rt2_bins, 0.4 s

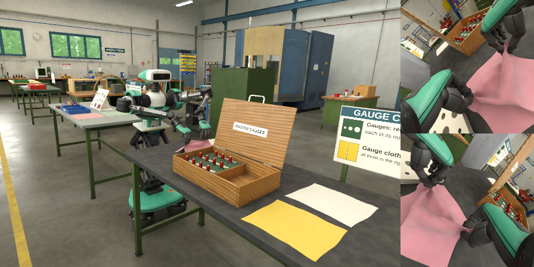R 610 -73 75, 7 5 -100, 89 45 9, 0, tips 16 32 124, 21 46 124, 6 44 124, -13 47 122, -27 49 109. L 596 86 76, 9 -3 -100, -95 29 -9, 0, tips 14 -36 123, 21 -42 123, 6 -45 125, -13 -47 122, -28 -49 110. Base. Camera 1952 -1082 573, -74 62 -25, 64 77 3

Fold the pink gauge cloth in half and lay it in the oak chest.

0 129 127 152 128 128 128 255 128 128 128 128 128 128 128 128 128 128 128 128 128 128 128 128 129 152 128 128 128 255 128 128 128 128 128 128 128 128 128 128 128 128 128 128 128 128 128 128
